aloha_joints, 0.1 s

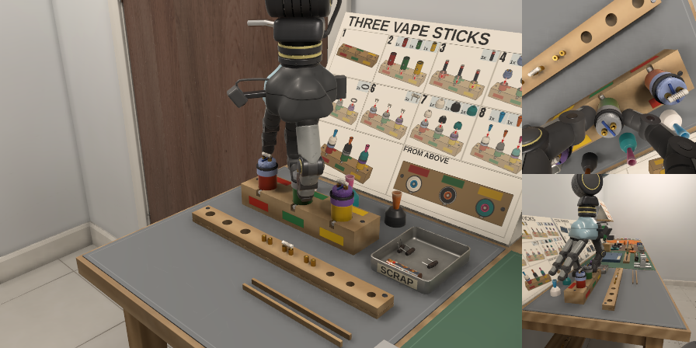R joints 2 41 27 107 -29 38 -19, 669 207 76, 1 0 -100, 48 88 1, 28, tips 0 -27 175, 30 116 164, 0 24 177, -30 117 164. Torso joints 499. Camera 145 -393 448, 54 73 -42, 79 -61 -3
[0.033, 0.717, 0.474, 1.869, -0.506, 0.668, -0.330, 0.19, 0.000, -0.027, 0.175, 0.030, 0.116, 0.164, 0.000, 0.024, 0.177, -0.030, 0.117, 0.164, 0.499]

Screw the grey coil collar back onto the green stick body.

[-0.043, 0.697, 0.373, 1.866, -0.405, 0.646, -0.029, 0.09, 0.000, -0.021, 0.173, 0.030, 0.108, 0.169, 0.000, 0.013, 0.174, -0.030, 0.109, 0.169, 0.499]
